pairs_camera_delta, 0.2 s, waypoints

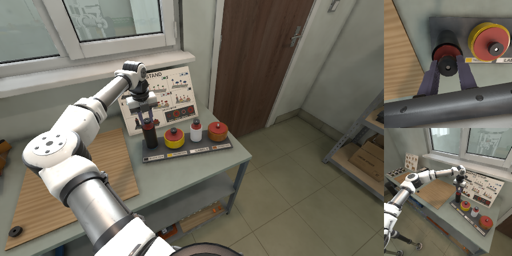R -198 -33 741, 1 73 68, 90 -31 32, 29. Base. Camera 659, 0 -74 -67

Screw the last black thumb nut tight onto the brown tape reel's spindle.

position x=+0 y=+0 z=+0 rotation rx=+0.0 ry=+10.6 rz=+9.7 grip=-28 | base forward=+0 left=-1 turn_left=+0.0
